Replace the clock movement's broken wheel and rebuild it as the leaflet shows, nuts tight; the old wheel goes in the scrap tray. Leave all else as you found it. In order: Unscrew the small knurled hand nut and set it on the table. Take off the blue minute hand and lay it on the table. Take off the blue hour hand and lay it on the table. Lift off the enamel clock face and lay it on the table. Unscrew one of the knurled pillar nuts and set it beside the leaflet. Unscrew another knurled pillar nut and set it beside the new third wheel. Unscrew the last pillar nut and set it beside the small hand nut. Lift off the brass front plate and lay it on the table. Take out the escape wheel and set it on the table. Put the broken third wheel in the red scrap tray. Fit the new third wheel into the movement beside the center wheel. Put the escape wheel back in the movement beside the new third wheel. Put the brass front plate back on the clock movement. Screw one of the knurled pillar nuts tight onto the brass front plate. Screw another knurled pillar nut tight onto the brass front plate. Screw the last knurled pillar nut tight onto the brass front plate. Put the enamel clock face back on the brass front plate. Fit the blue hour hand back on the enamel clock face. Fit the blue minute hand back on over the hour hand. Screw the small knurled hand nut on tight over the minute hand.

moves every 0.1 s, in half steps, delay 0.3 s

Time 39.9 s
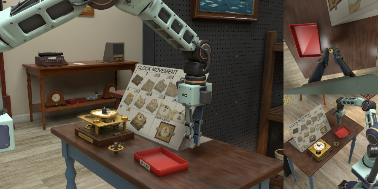C511 R542582475499600501577500564017e475470433

R500526500500500498500e506514497
R500514500e504508499
Re502504500
R498500502
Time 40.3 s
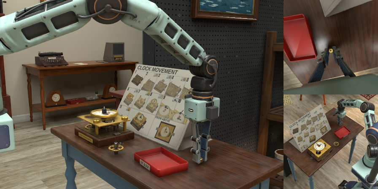C511 R545592472500600500581500559017e479478433

hold
hold
hold
R500502500
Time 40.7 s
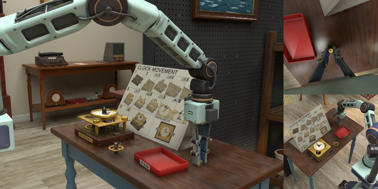C511 R545593472500600500581500559017e479479433

R500506500
R500508500
R500500500
hold
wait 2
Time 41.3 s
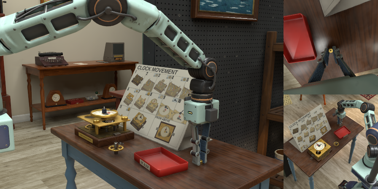C511 R545593472500600500581500559017e479479433

hold
hold
R500500500500500500513
hold
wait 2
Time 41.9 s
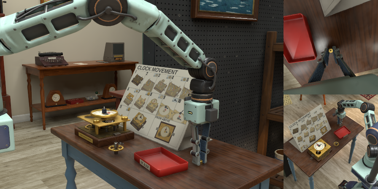C511 R545593472500600500581500559018e479479433

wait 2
R500490500
R498478502500502500500
R491460508500506500500
R478448516500512500500
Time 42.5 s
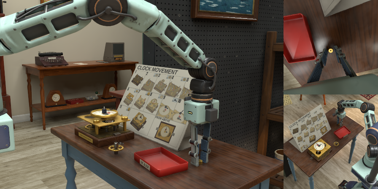C511 R545593472500600500581500559030e479479433

R457446533500522500500
R437454551500532500500
R425464559500540502500
R423468561500542502500
